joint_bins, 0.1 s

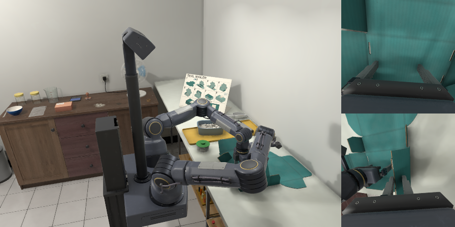R joints 34 63 73 91 -65 77 51, 510 -112 136, 1 27 -96, -3 -96 -28, 22. L joints 14 79 58 82 -83 78 63, 518 21 15, 0 0 -100, -2 -100 0, 109. Torso joints 578. Base. Camera -96 -1046 935, 19 88 -43, 97 -23 -4

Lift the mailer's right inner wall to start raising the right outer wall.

133 125 130 128 126 133 124 50 128 128 128 128 128 128 128 254 128 128 128 128
